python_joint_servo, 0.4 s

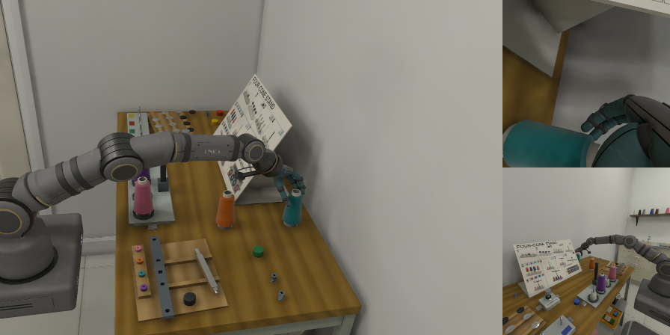R joints 6 56 26 48 -30 31 -38, 744 58 90, 41 -41 -82, 71 70 0, 56, tips 13 5 104, 18 74 105, 3 74 105. Torso joints 382. Base. Camera 314 -892 780, 26 82 -51, 97 -24 10
arm.servo_j([0.097, 0.979, 0.447, 0.830, -0.522, 0.542, -0.666])
arm.gripper.move(0.056)
arm.move_thumb(0.013, 0.005, 0.104)
arm.move_index(0.018, 0.074, 0.105)
arm.move_middle(0.003, 0.074, 0.105)
torso.move(0.382)
base.move(0.000, 0.000, 0.000)

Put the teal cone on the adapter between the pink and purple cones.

arm.servo_j([0.096, 0.981, 0.447, 0.827, -0.522, 0.542, -0.666])
arm.gripper.move(0.031)
arm.move_thumb(0.013, 0.019, 0.104)
arm.move_index(0.018, 0.062, 0.105)
arm.move_middle(0.003, 0.061, 0.105)
